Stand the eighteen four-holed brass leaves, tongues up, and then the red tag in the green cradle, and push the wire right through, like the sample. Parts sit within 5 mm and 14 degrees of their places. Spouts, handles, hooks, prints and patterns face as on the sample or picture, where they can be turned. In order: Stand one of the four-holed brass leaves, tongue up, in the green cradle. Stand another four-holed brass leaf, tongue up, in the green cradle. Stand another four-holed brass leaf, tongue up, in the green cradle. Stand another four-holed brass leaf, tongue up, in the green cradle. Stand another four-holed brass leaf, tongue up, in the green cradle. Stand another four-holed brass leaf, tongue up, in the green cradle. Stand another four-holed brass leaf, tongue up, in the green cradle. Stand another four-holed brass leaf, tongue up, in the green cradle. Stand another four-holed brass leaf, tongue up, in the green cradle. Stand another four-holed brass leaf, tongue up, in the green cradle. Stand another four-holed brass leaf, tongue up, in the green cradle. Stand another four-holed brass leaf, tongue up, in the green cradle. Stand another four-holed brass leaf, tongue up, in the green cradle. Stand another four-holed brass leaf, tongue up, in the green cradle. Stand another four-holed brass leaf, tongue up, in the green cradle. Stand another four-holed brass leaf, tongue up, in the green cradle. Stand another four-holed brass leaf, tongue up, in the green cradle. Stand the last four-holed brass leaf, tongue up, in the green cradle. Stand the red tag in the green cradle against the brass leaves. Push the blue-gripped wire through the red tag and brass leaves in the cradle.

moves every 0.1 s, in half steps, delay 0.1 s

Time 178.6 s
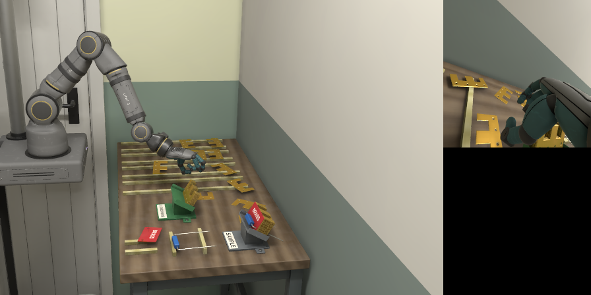C521 R486680642538592507587466464017t514518590i514560591m505536562e403583670

R511550506479452539500
R511546506484458534500
R508540503487466526500
R508534503490470523500
R506530503494476519500e510522457
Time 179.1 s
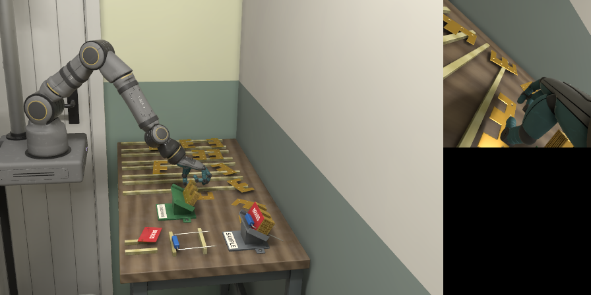C521 R488691643512599500599488499017t514518590i514560591m505536562e408588660

R508524501495478515500e513522472
R506522503495482513500e515520495
R504518503496486511500
R502512502499490508500
R500506500
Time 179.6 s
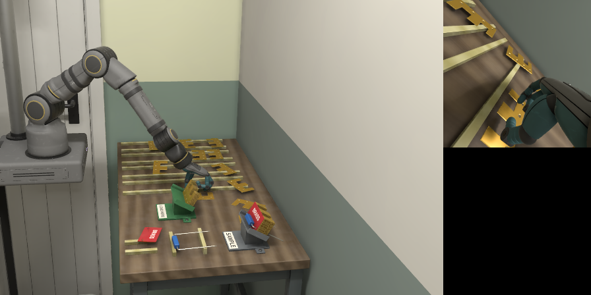C521 R489696644500600497599500513017t514518590i514560591m505536562e410593655

hold
R500500500500498502500
R500500500
R500500500
hold
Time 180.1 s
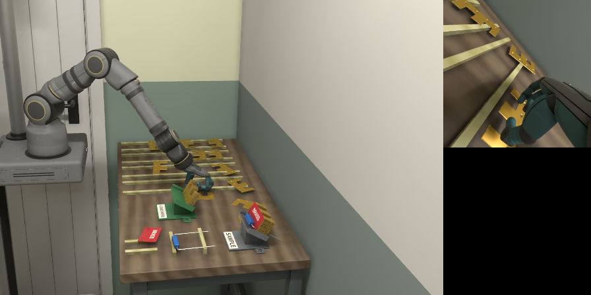C521 R489697644499600497599502516017t514518590i514560591m505536562e412594656

hold
hold
hold
R500500502
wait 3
R500502498
R498506498
R498512498500500498500
